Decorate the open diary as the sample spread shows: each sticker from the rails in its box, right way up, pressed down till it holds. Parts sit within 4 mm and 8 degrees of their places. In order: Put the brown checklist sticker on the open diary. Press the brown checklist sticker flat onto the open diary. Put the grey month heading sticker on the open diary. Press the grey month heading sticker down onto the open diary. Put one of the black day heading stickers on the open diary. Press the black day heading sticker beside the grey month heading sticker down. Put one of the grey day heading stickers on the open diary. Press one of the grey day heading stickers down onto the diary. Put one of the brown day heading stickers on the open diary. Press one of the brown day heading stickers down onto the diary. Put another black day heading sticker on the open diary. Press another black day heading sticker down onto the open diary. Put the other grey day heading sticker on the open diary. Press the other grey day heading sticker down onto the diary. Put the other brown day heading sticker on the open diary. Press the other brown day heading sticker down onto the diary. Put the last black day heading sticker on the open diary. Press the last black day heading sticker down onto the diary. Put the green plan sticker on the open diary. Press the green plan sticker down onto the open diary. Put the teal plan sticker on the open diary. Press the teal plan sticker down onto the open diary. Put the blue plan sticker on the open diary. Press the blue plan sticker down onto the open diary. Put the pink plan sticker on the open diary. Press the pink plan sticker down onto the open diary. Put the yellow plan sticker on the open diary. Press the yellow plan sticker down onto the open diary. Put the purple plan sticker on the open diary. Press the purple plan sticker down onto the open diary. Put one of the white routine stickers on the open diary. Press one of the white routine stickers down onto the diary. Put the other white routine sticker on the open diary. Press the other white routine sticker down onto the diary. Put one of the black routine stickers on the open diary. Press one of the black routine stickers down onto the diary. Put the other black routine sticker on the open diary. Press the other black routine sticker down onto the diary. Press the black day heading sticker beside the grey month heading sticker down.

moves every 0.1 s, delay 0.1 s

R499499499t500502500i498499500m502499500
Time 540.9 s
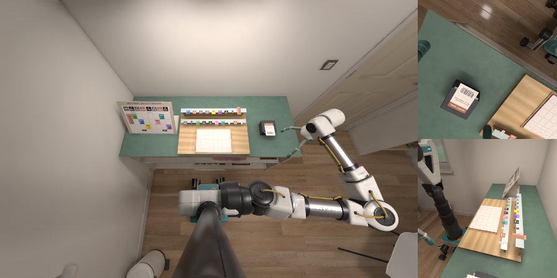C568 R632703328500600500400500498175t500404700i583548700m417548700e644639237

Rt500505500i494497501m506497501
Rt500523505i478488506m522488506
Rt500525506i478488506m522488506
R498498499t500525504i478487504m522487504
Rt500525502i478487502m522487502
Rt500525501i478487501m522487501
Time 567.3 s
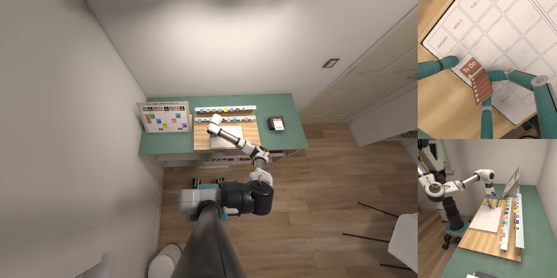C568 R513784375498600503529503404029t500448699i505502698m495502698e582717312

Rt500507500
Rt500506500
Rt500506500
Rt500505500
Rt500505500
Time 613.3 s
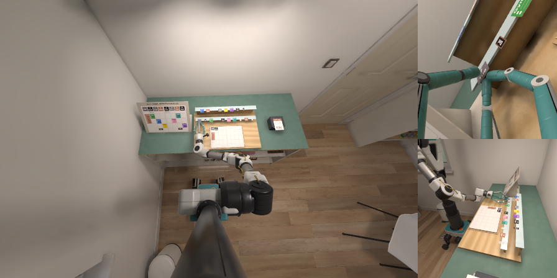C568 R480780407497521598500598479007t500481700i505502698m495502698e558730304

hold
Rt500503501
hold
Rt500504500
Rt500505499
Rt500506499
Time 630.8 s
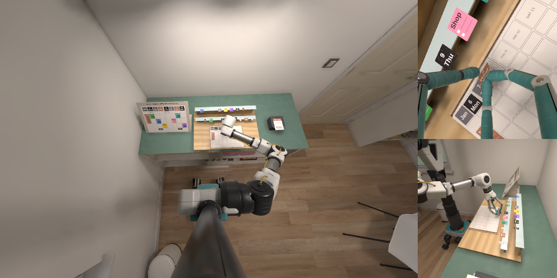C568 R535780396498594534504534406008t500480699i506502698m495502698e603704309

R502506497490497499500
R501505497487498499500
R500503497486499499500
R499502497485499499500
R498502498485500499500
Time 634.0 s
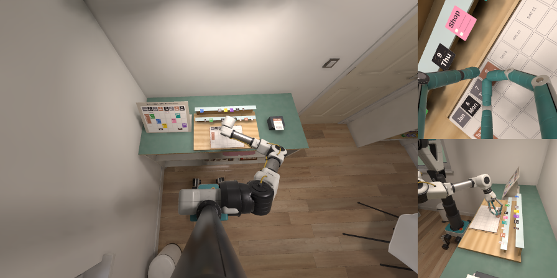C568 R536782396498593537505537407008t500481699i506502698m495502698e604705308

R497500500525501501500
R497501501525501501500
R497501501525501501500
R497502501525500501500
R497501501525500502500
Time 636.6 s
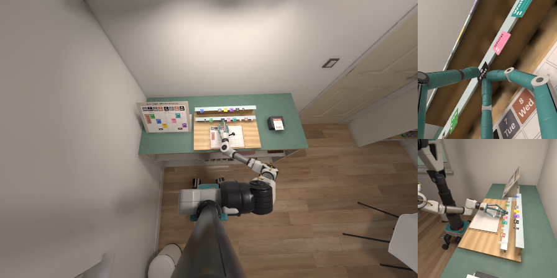C568 R533779409497521598500598479008t500481699i506502698m495502698e597727284

hold
Rt500502501
hold
Rt500503501
Rt500504500
Rt500505500
Rt500505499
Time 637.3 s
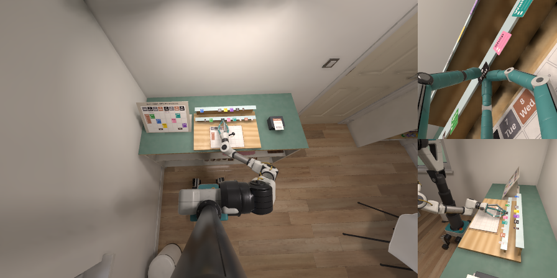C568 R533779409497521598500598479005t500484700i506502698m495502698e597727285

Rt500505499
hold
Rt500505499
hold
Rt500505500
hold
Rt500505499
Rt500505498
Rt500504498
Rt500503498
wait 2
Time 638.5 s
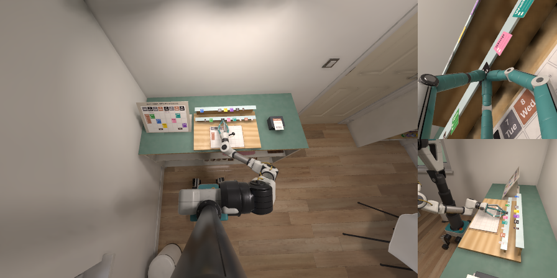C568 R533779409497521598500598479001t500490700i506502698m495502698e597727285

Rt500504498
R500498499t500505498
R500496499t500507498
R500493499t500506499
R499491499t500504500
R499489496498500500500t500502500
R499487491495500500500t500501500m502498499
R500486486490500499500t500500499
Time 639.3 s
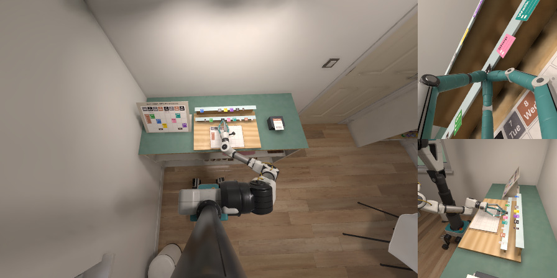C568 R533777409497521598500598479000t500492700i505503699m495503698e598727284

R501487481484500499500
R501490480480500499500t500499499
R503494482477500499500
R505496486477500499500t500501500
R508498491476500499500t500502501
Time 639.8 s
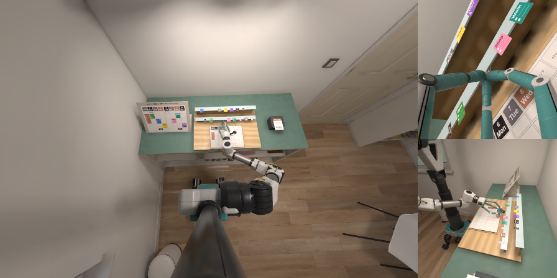C568 R534774402497542591500591458001t500490699i505502698m495502698e605723283

R510500494476500499500
R511501497476499499500t500503500
R511502498475499499500
R511502499475500499500
R511501499475500499500t500502498
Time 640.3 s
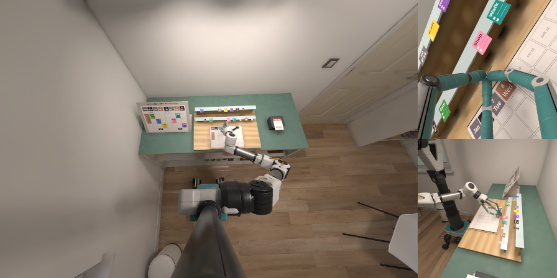C568 R539777399497569573502573431001t500492700i505503698m495503698e610714290

R511501499475500499500t500500498
R511501499475500499500t500499499
R511502499476500499500
R509501499479499499500
Rt500502501
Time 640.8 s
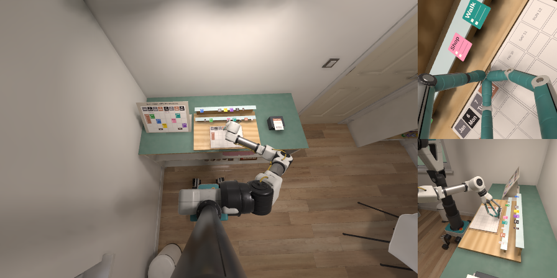C568 R544779397498589545503545411001t500490699i505502698m495502698e610705301

hold
R499499498497500500500t500503501
hold
Rt500503499
Rt500500499
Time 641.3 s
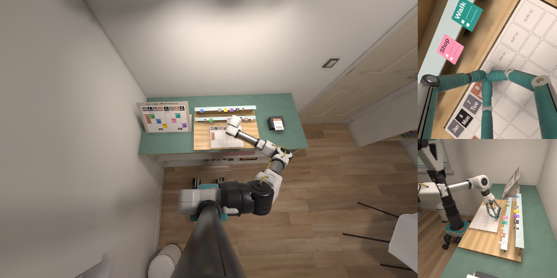C568 R545780396498594534503534406001t500491701i505503698m495502698e609703305

Rt500497499
hold
Rt500497499
Rt500496500
Rt500496500
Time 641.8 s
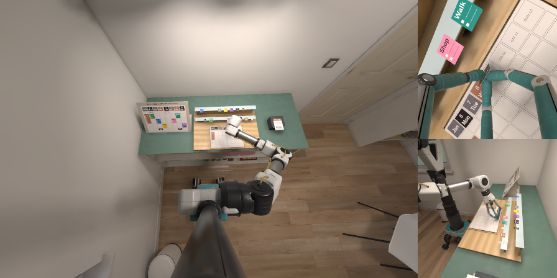C568 R545780396498594534503534406002t500488700i505502698m495502698e609703305

Rt500495500
Rt500496500
Rt500496500
hold
hold
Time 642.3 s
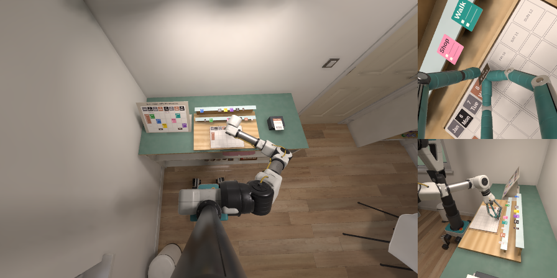C568 R545780396498594534503534406008t500481700i505502698m495502698e609703305

hold
R500502499498498499500
R501505498494497499500
R501505498490497499500
R500504497487498499500
R499502497486499499500
R499502497485499499500
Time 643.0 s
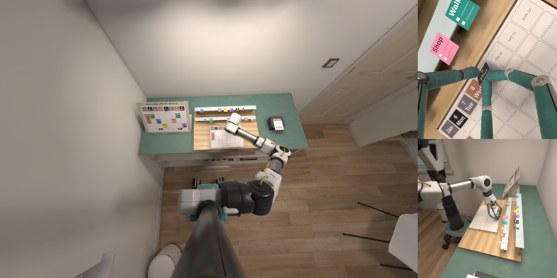C568 R546782395498597525506525403008t500480700i505502698m495502698e607702308

R499502498485500499500
R499502498485500499500
R499503498485500499500
R499503499487500499500
R499505499488500499500
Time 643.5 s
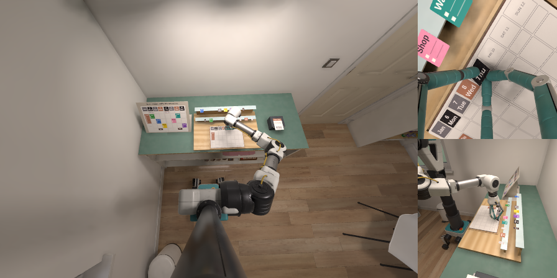C568 R546784393499600504507504400008t500480700i505502698m495502698e600700316

R498505500490500499500
R499507499491500499500m503499499
R499506500493500499500
hold
R499506496
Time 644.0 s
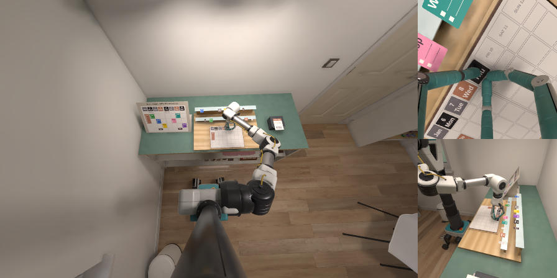C568 R546785393500600491507491401007t500482699i505502698m495502698e593698322

R499506495t500499501
hold
Rt500499501
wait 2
R499498495
R498489495
R495482494505500500500
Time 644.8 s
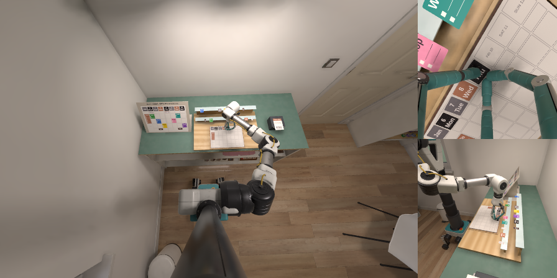C568 R546785393500599489507489401007t500481699i505502698m495502698e592698322

R492476495513500500500
R489475493520500501500
R487476493523500501500
R486476494524501502500
R485478495524501502500
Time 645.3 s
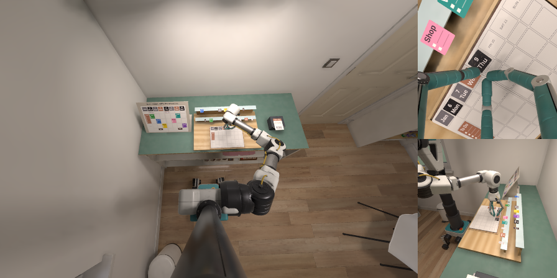C568 R543777392500600507507507400007t500481699i505502698m495502698e601698316

R484479498524501502500
R483482501524500502500
R484486507524500502500
R485490512525500501500
R487494515525501501500
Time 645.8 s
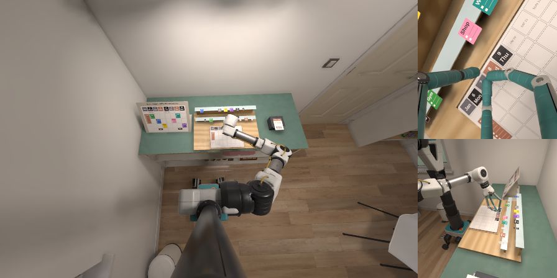C568 R537769395498592539505539408007t500481699i505502698m495502698e608701307

R488498517525501501500
R489500518525501502500
R490502519525500502500
R491503519525500502500
R490503520525500501500
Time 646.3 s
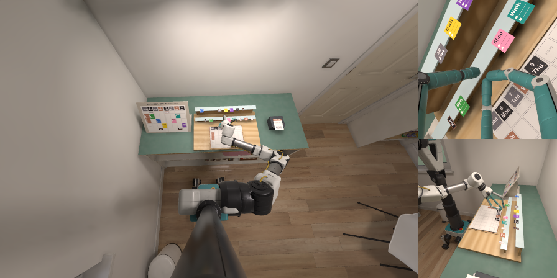C568 R533767404497573568503568427007t500481699i505502698m495502698e607709301

R489503520525500501500
R490503520525500501500
R490504520525500501500
R491504520525500501500
R490504520524500501500
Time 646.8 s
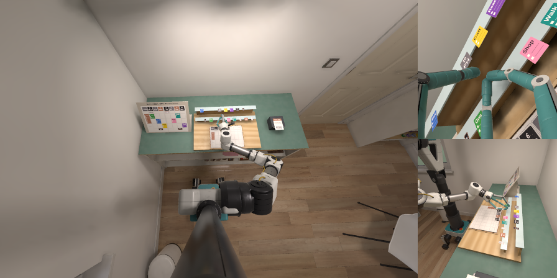C568 R529767414497546589502589454007t500481699i506502698m495502698e601719295

R490504517522500501500
R493502512515500501500
hold
hold
R499498499
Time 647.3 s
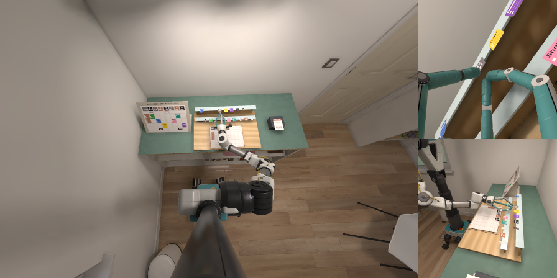C568 R526767422497522598500598478007t500481699i505502698m495502698e592725293

hold
hold
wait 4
R499498505
R499499510
R498499513
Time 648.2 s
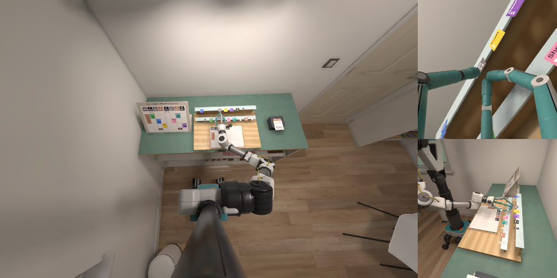C568 R526767423497521598500598479007t500481699i505502698m495502698e592725294

R498499512
R498497509
hold
R500497502
hold
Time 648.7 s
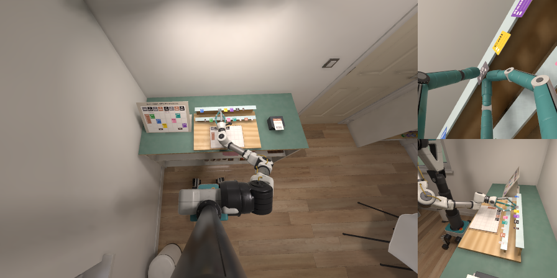C568 R526767427497521598500598479007t500481699i505502698m495502698e590725296

R499498500
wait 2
R499498499
Rt500502501
hold
Rt500503501
Rt500504500
Rt500505500
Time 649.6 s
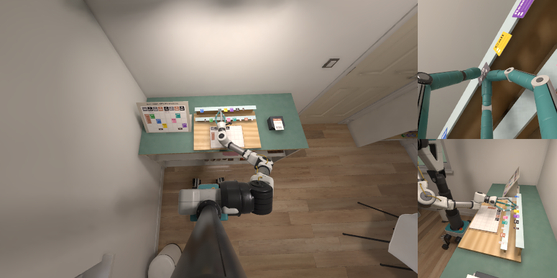C568 R526767427497521598500598479006t500483700i505502698m495502698e590725296

Rt500505499
Rt500505499
hold
Rt500503500
Rt500504499
Rt500505499
Rt500505499
Rt500505499
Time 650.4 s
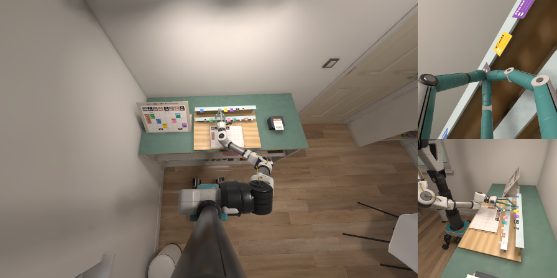C568 R526766427497521598500598479001t500491700i505502698m495502698e590725297

Rt500505498
hold
hold
Rt500504498
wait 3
R499497499t500505499
R499494499
R499492499t500504500
R499489498
R500487494497500500500t500502499
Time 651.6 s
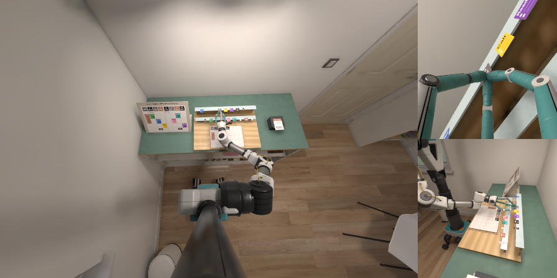C568 R526765427497521598500598479001t500492700i505503699m495503698e590725296

R500486489493500499500t500501499
R500487483487500499500t500500499e519489500
R500489479483500499500t500500499e520485503
R503492477480500499500t500500499e522483504
R506495476479500499500e522482504
